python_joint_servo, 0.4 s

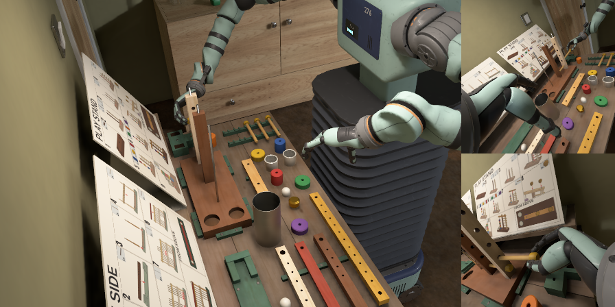R joints 61 57 -96 76 44 33 93, 549 -174 106, 1 93 -37, 100 -1 0, 14, tips 13 25 104, 18 51 105, 3 51 105. L joints -20 71 28 133 113 -67 21, 327 313 262, 2 -31 -95, -88 45 -16, 81, tips 13 10 103, 18 -89 104, 3 -90 105. Torso joints 307. Base. Camera 691 941 882, -18 -75 -64, -95 30 -9
right.servo_j([1.065, 0.998, -1.674, 1.334, 0.774, 0.578, 1.629])
right.gripper.move(0.014)
right.move_thumb(0.013, 0.025, 0.104)
right.move_index(0.018, 0.051, 0.105)
right.move_middle(0.003, 0.051, 0.105)
left.servo_j([-0.345, 1.240, 0.490, 2.330, 1.970, -1.175, 0.372])
left.gripper.move(0.081)
left.move_thumb(0.013, 0.010, 0.103)
left.move_index(0.018, -0.089, 0.104)
left.move_middle(0.003, -0.090, 0.105)
torso.move(0.307)
base.move(0.000, 0.000, 0.000)

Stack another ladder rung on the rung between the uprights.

right.servo_j([1.060, 0.989, -1.656, 1.347, 0.794, 0.549, 1.615])
right.gripper.move(0.000)
right.move_thumb(0.013, 0.031, 0.102)
right.move_index(0.017, 0.047, 0.103)
right.move_middle(0.004, 0.047, 0.103)
